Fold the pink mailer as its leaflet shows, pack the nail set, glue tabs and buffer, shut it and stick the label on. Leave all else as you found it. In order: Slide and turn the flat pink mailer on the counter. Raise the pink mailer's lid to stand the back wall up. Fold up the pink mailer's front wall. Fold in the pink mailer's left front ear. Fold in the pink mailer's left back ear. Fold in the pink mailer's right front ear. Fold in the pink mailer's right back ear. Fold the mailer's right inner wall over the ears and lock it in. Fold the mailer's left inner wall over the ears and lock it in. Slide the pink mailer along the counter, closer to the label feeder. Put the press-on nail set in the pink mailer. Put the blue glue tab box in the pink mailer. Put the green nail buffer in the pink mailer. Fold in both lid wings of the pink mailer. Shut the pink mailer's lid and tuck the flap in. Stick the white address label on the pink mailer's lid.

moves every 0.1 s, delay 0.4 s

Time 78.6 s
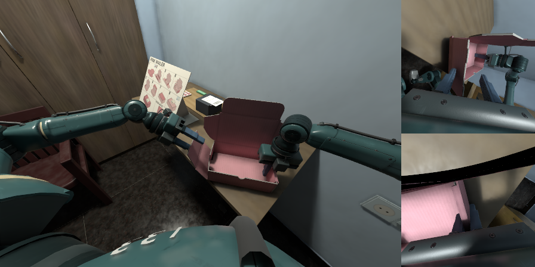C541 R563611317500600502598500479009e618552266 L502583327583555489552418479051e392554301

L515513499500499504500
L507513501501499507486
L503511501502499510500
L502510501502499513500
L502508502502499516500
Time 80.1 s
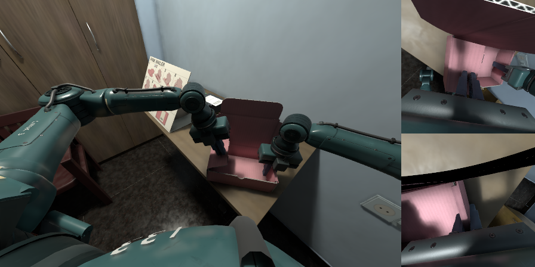C541 R563610317501600502598500479009e618552266 L519589325535594499591466478011e427540323

L494502503500500509518
L494502503500500505500
L494503503500500503518
L493503503500500503500
L494502503500500503500
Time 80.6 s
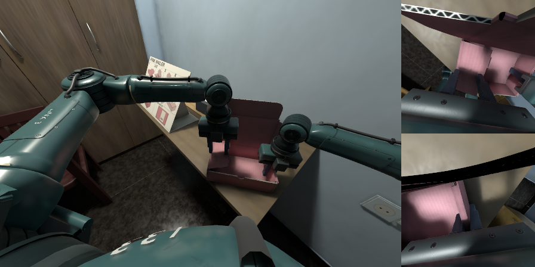C541 R563610317501600502598500479009e618552266 L515589327506600500598494479045e438535325

hold
L499502502
hold
hold
hold
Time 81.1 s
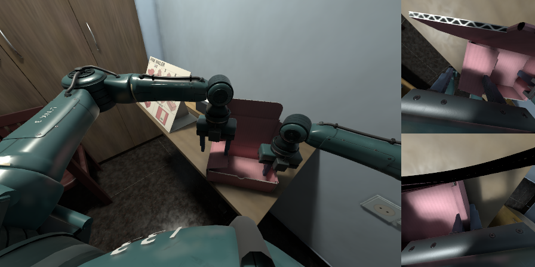C541 R563610317501600502598500479009e618552266 L512590327500600500598500479068e438534325

L501510502
L502519502500499499493
L504523502500499498500
L505521501500500498484
L504519501500500500500
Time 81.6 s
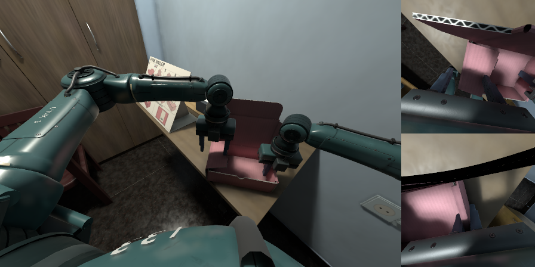C541 R563610317501600502598500479009e618552266 L512591327500600500598500479068e437535325

L502519501500500504487
L500519501501500507500e515502502
L497517502502500509494e516498501
L495516502502500510500
L494516502501500508490
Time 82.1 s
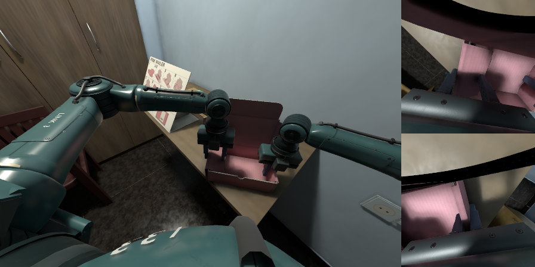C541 R563610317501600502598500479009e618552266 L514601327501600500598499480041e439540326

L496509503500500503489
L497507502499500499490
L497506502499500498490
L496506503499500497490
L496506503498500495490
